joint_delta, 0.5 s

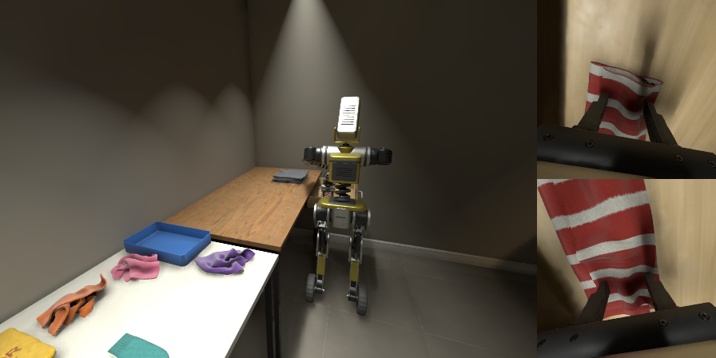R joints 76 -14 -120 72 -96 61 -89, 340 116 705, 0 0 -100, 0 -100 0, 55. L joints 72 16 -105 55 -94 65 -137, 529 121 707, 0 0 -100, 0 -100 0, 55. Torso joints 381. Base. Camera -1458 -6 1430, 90 32 -29, 33 -94 -3

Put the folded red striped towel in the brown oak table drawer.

R498501499498499497499500 L495495500488501498494500 B500500500
